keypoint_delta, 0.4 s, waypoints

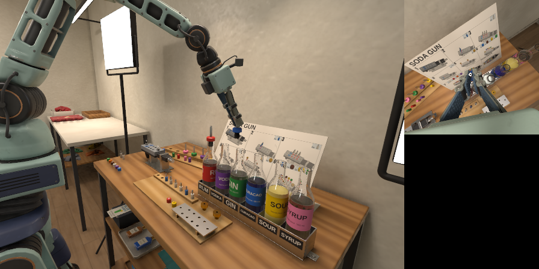R 117 114 663, 46 86 19, 37 1 -93, 7. Base. Camera 422, 0 24 97, 100 -1 0

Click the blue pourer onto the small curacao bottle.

R534506424512499479502499492 B500500500
